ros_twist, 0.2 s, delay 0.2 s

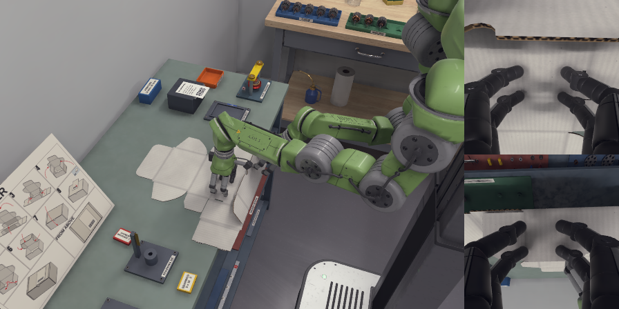R 457 -74 905, 50 0 -86, 0 100 0, 35, tips 18 -26 147, 18 25 147, -18 26 147, -18 -26 147. L 558 33 868, 1 -1 -100, 0 100 -1, 44, tips 19 30 146, 18 -30 147, -18 -31 147, -18 30 147. Base. Camera 252 901 1921, 22 -68 -70, -95 -33 2

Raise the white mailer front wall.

right_twist: {linear: {x: 0.016, y: -0.107, z: 0.129}, angular: {x: 0.48, y: 0.59, z: -0.76}}
right_gripper: {position: 0.045}
right_thumb: {thumb_x: 0.000, thumb_y: 0.000, thumb_z: 0.000}
right_index: {index_x: 0.000, index_y: 0.000, index_z: 0.000}
right_middle: {middle_x: 0.000, middle_y: 0.000, middle_z: 0.000}
right_ring: {ring_x: 0.000, ring_y: 0.000, ring_z: 0.000}
left_twist: {linear: {x: -0.006, y: 0.000, z: 0.011}, angular: {x: 0.00, y: 0.00, z: 0.00}}
left_gripper: {position: 0.046}
left_thumb: {thumb_x: 0.000, thumb_y: 0.000, thumb_z: 0.000}
left_index: {index_x: 0.000, index_y: 0.000, index_z: 0.000}
left_middle: {middle_x: 0.000, middle_y: 0.000, middle_z: 0.000}
left_ring: {ring_x: 0.000, ring_y: 0.000, ring_z: 0.000}
cmd_vel: {linear: {x: 0.000, y: 0.000}, angular: {z: 0.00}}
